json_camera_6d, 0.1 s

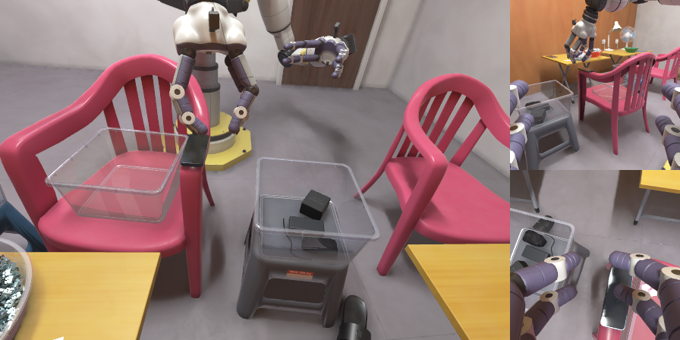R -87 -102 573, 5 98 19, -97 9 -24, 44, tips 29 -35 234, 29 35 235, -29 44 235, -29 -44 235. L 229 -447 1035, -64 48 -60, -77 -43 47, 202, tips 29 117 235, 29 -117 234, -29 -117 234, -29 117 234. Camera 869, 8 -80 -60
{"right": {"position": [-0.087, -0.102, 0.573], "rotation": [0.250, 0.172, -0.953, -0.967, 0.092, -0.238], "gripper": 0.044, "thumb": [0.029, -0.035, 0.234], "index": [0.029, 0.035, 0.235], "middle": [-0.029, 0.044, 0.235], "ring": [-0.029, -0.044, 0.235]}, "left": {"position": [0.229, -0.447, 1.035], "rotation": [0.037, -0.766, -0.642, -0.768, -0.433, 0.472], "gripper": 0.202, "thumb": [0.029, 0.117, 0.235], "index": [0.029, -0.117, 0.234], "middle": [-0.029, -0.117, 0.234], "ring": [-0.029, 0.117, 0.234]}}

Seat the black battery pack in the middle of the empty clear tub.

{"right": {"position": [-0.049, -0.095, 0.572], "rotation": [0.382, 0.147, -0.912, -0.915, 0.203, -0.350], "gripper": 0.044, "thumb": [0.029, -0.034, 0.235], "index": [0.029, 0.035, 0.235], "middle": [-0.029, 0.044, 0.235], "ring": [-0.029, -0.044, 0.235]}, "left": {"position": [0.229, -0.447, 1.034], "rotation": [0.037, -0.765, -0.643, -0.768, -0.433, 0.471], "gripper": 0.202, "thumb": [0.029, 0.117, 0.235], "index": [0.029, -0.117, 0.234], "middle": [-0.029, -0.117, 0.234], "ring": [-0.029, 0.117, 0.234]}}
